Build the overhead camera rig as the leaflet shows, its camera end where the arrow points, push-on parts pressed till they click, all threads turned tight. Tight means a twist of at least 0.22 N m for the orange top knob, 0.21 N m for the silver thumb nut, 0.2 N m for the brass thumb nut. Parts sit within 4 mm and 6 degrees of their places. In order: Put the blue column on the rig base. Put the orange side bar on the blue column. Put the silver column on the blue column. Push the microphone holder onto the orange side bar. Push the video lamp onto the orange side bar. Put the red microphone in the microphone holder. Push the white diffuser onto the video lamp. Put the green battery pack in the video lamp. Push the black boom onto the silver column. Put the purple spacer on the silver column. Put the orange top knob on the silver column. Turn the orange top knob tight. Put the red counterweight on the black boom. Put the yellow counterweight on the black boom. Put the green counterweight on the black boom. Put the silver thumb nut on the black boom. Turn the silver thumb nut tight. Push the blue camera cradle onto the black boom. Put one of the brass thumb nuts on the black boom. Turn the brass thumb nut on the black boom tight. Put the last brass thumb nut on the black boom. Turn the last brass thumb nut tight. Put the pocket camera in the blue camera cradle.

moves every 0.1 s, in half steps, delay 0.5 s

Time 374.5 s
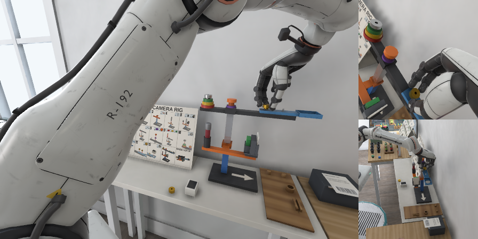C519 R579529397496600501484499599023t517544677i540585678m509590678r486560584l469558576e504474311

Rt510513497i495495498m497490497l500500501
Rt511514496i494496497m496490497
Rt510515495i493496497m494490497
Rt510516495i493495497m494490497
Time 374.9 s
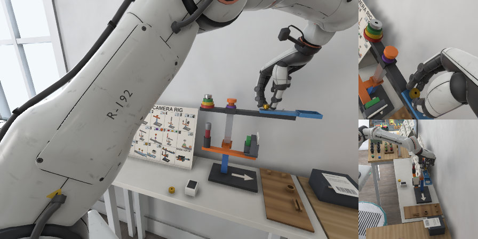C519 R579529397496600501484499599013t512549676i542578677m516589677r486559586l469557578e504474311

Rt509516495i493494497m495489498
R497498500t508517495i493493497m496489498
Ri494492497m497490498
Rt504518494m498491497r500500501
